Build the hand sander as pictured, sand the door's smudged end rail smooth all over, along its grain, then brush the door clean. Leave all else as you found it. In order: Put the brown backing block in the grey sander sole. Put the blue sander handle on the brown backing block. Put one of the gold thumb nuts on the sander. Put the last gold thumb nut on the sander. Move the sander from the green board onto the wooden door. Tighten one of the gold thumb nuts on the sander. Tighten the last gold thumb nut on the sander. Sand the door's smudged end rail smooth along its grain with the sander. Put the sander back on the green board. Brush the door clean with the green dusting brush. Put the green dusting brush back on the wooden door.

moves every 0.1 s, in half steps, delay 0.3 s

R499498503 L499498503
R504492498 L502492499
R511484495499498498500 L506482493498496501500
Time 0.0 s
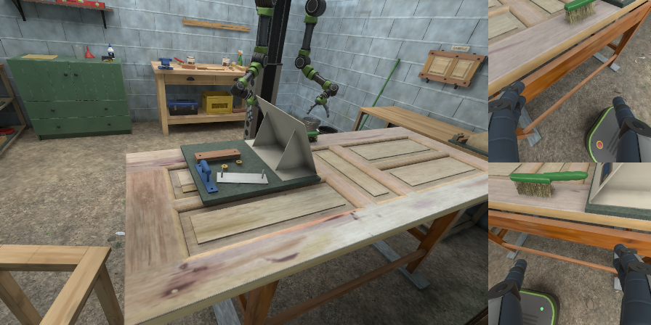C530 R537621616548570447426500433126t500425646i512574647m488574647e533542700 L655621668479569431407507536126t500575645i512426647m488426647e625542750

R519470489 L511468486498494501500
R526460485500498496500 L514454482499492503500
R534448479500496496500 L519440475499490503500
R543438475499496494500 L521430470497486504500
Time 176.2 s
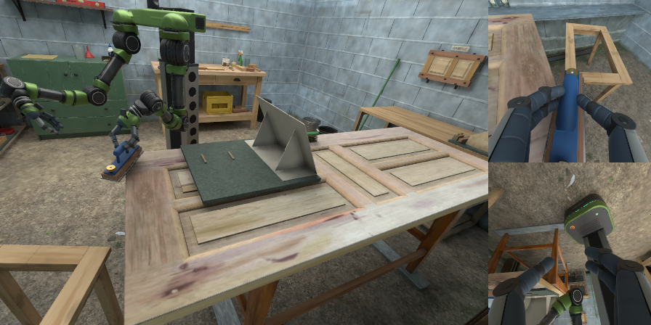C530 R279626510553582523460500592046t500468645i512531647m488531647e291603580 L389610453500564423400498499018t500517644i512485645m488480646e416626564

L569494474499470498500
L559494479499474498500
L550494483499478498500
L540498486500484500500
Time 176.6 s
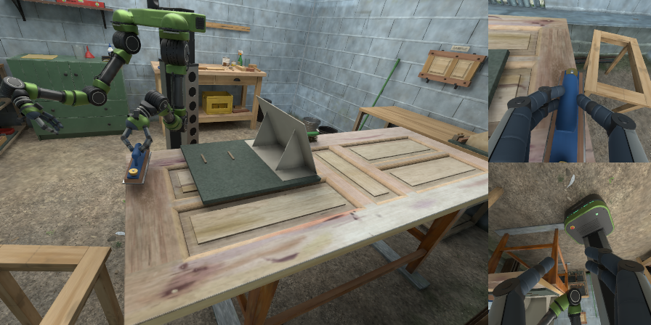C530 R279626510553582523460500592046t500468645i512531647m488531647e291603580 L405609448518564426403498474018t500517644i512485645m488480646e416626561

L532500489500488500500
L518500491500492500500
L509500496
hold
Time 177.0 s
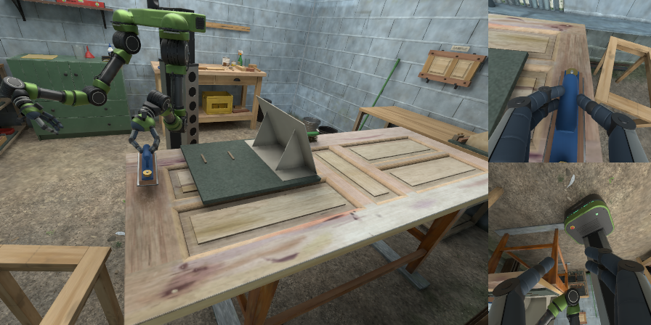C530 R279626510553582523460500592046t500468645i512531647m488531647e291603580 L415608445529564429408499461018t500517644i512485645m488480646e416625558

hold
hold
hold
L500502496
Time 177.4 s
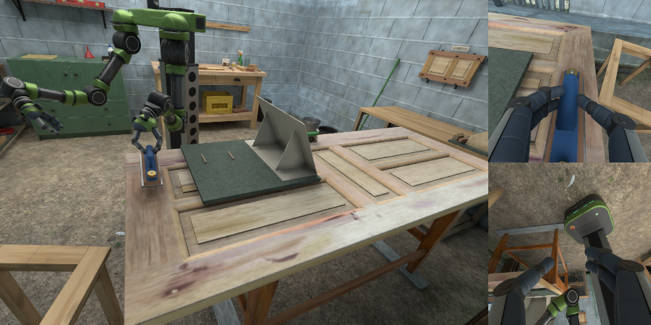C530 R279626510553582523460500592046t500468645i512531647m488531647e291603580 L418607444531564430409499458018t500517644i512485645m488480646e416625557

L499506494
Li500514495
hold
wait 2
R501502497t500499500i500501500m500501500 L498502501
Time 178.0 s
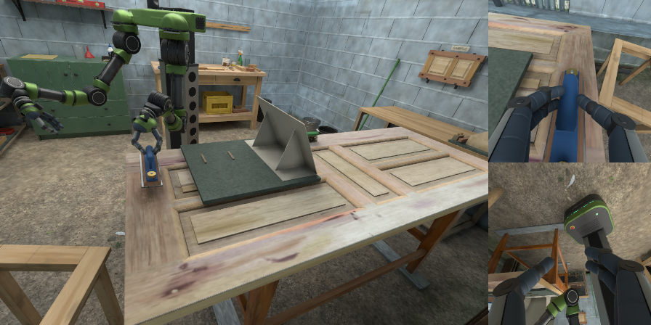C530 R279626510553582523460500592046t500468645i512531647m488531647e291603580 L418608444531564430409499458018t500517644i512485645m488480646e416625557

R511496490498496501500t500491500i500509500m500509500 L493510519496500497500
R525488482494490501500t500482500i500518500m500518500 L487518537494498492500
R540476472487484502500t500475500i500525500m500525500 L484524550492496488500
R554468465483478501500t500473500i500528499m500527499 L484526550492496488500
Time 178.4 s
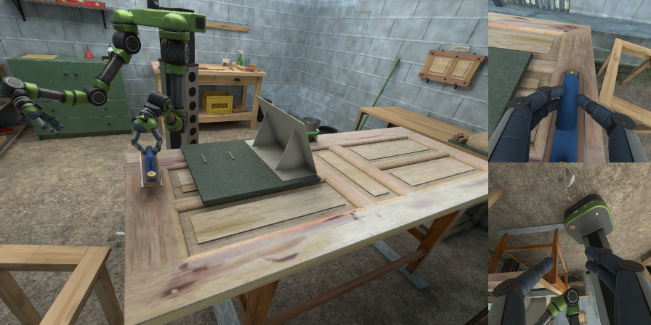C530 R279626510553582523460500592046t500468645i512531647m488531647e291603580 L417608444531564430409499458018t500517644i512485645m488480646e416625557

R567460455479472503500t500479500i500525499m500521500 L485530543494498492500
R580454449476468505500t500484500i500516499m500516499 L488534535495498494500
R593446440471464505500 L492534521
R604438435467462505500 L496532511
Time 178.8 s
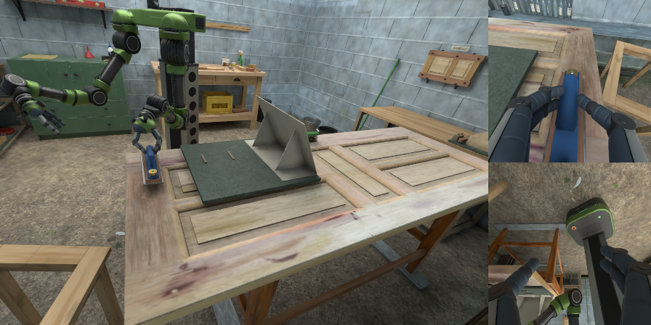C530 R286622506549584522451506587100t500441646i512558647m488558647e293602578 L415612452537558427410502456018t500517644i512485645m488480646e416626569

R613434431462460505500 L499528503
R617432429461458505500 L499524498
R619430430459458506500 L499522498
R620430432459460506500 L500522500
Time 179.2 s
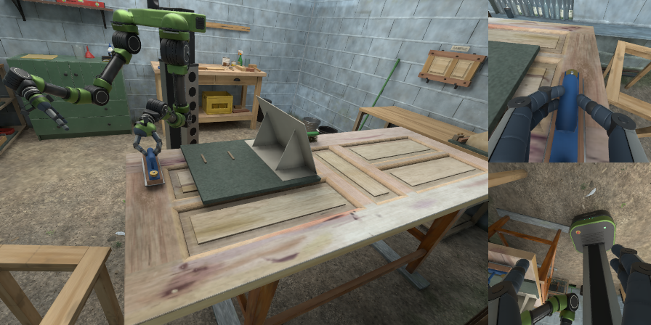C530 R303612496542589516433519572124t500429646i512570647m488569646e299599571 L413617456538556427410503456018t500517644i512485646m488480646e417625579

R620430432457462507500 L500522500
R620430432455462508500 L503526496
R621432434453462509500 L512528479503500501500
R621432434452462507500 L525528450
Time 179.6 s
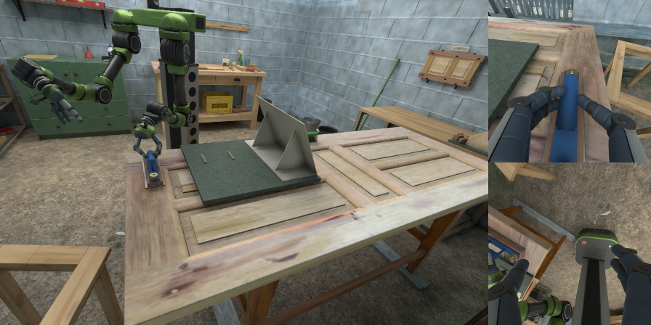C530 R323599484536593504417530546124t500429646i512570647m488570646e307594563 L413619456539555426410503456018t500518644i512485645m488481645e418624581

R623432433452464507500 L544528411t500474487i500518492m500521492
R625434432451466508500 L558528379
R625434432451466508500 L557528382
R624434435449468509500 L547528407
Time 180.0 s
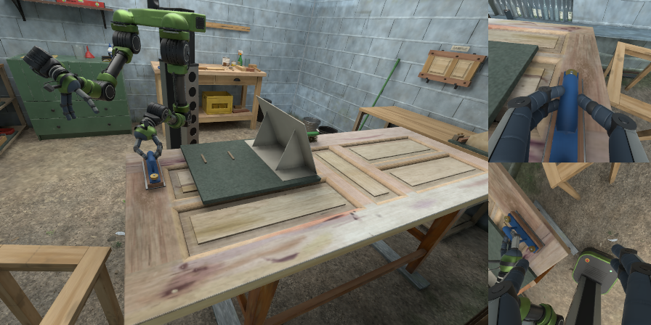C530 R344586474532593485408535516124t500429646i512570647m488570646e317587556 L415620453539554425410503456018t500518644i512485645m488481645e417625579

R622432435447468510500 L521526461
R623434437447468510500 L498526514
R620436441447470510500 L473528568
R614438446449474509500 L456526607
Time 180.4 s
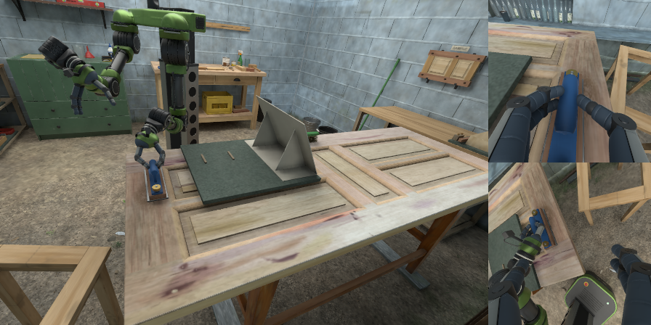C530 R366574463533587464406530487124t500429646i512570647m488570646e328580550 L422620436539554426410503456018t500517643i512484645m488480645e416626562

R600442455452476507500 L451526616
R589450458456480505500 L461526594
R577460461462482505500 L480526543
R567468464469486504500 L502526495
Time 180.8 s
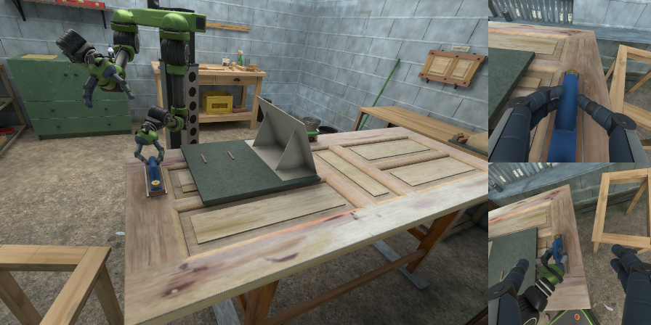C530 R386562453536575444409517463124t500429646i512570647m488570646e338572546 L418620446539554425410503456018t500517643i512484645m488480646e416626570

R552474471475490503500 L523526447
R540482477481492502500 L541526405
R526494481487496502500 L561526358
L575528327
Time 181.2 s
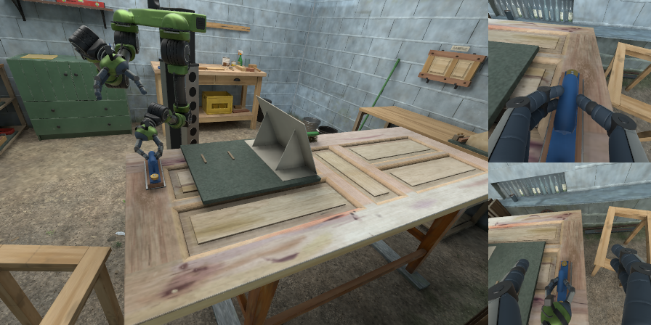C530 R400554448541562433413504451124t500429646i512570647m488570646e345566545 L415620454539554425410503456018t500516643i512483645m488480646e417625580

L586528304
L595528289
R502506490 L599528280
L601528279
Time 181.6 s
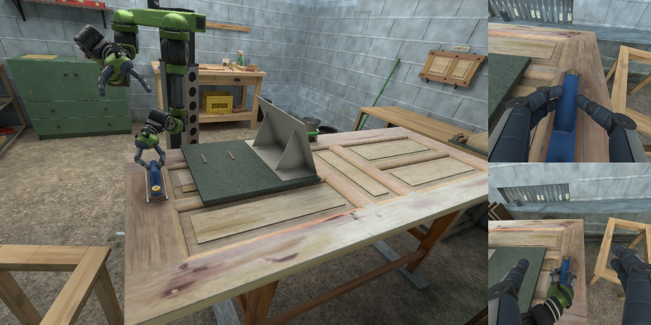C530 R404551446542557429414500449124t500429646i512570647m488570646e348564545 L424620431539554426410503456018t500516642i512483645m488479646e416626561

L597528290
L591528304
L579528330
L566528356
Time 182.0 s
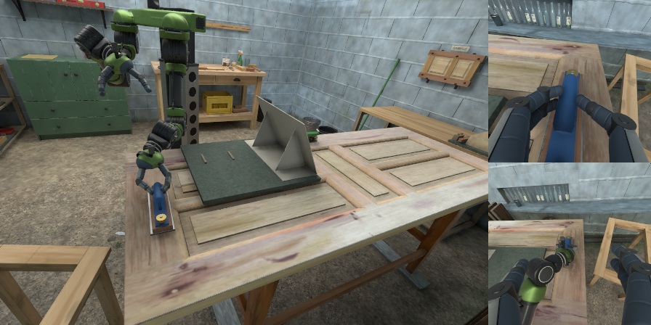C530 R404551446542557429414500449124t500429646i512570647m488570646e348565545 L440620395539554426410504456018t500516642i512483645m488479646e421617527

L549528393
L533528429
L511528481
L491528528
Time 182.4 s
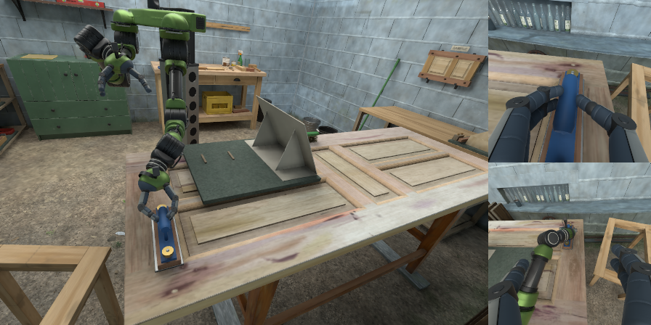C530 R404551446542557429414500449124t500429646i512570647m488570646e348565545 L453620368539555426411504456018t500516642i512483645m488479646e429598501

L470528576
L453528611
L450528614
L458528593
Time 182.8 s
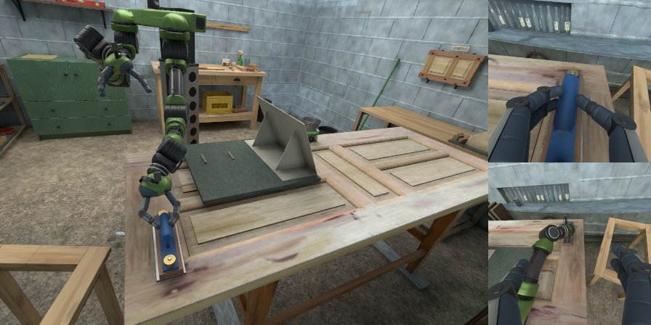C530 R404551445542557430414500449124t500429646i512570647m488570646e348565545 L454620365539554426410504456018t500516642i512483645m488479646e431592495

L474528557
hold
hold
hold
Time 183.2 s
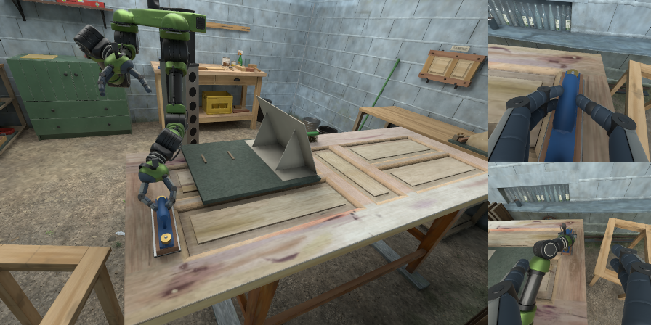C530 R404551446542557429414500449124t500429646i512570647m488570646e348565545 L447620382539554425410503456018t500516642i512483645m488479646e426608511

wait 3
R502506490
R500508487
R500508487
hold
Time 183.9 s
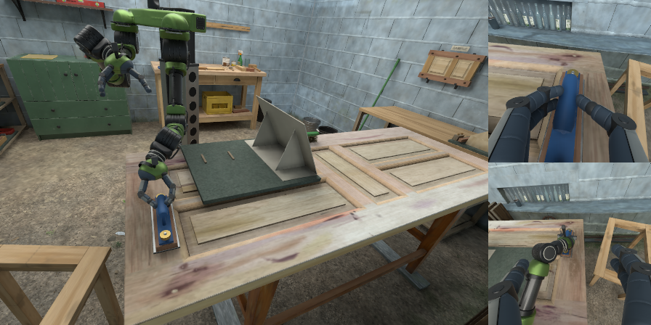C530 R404551446542557429414500449124t500429646i512570647m488570646e348565545 L446620384539554425410504456018t500516642i512483645m488479646e425610514

hold
R501506493
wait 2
L504528489505496502500
L511530466505492502500
L526530430504490503500
